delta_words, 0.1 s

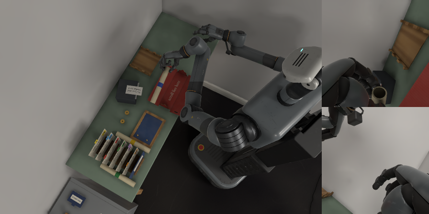R 208 1328 844, -73 65 22, -63 -76 18, 44, tips 17 5 121, 27 88 122, 6 44 75, -13 41 66. L 23 1299 624, -28 78 -55, 90 2 -43, 21, tips 17 -29 123, 25 -67 125, 6 -65 124, -14 -43 57. Base. Camera 2267, -1 95 30, 100 1 0

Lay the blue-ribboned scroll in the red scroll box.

R open 1t500500500i500500500m500500500r500500500 L right 43 down 16 away 16 tipaway 0 close 15t502487497i499509498m500504499r500500500 B500500500
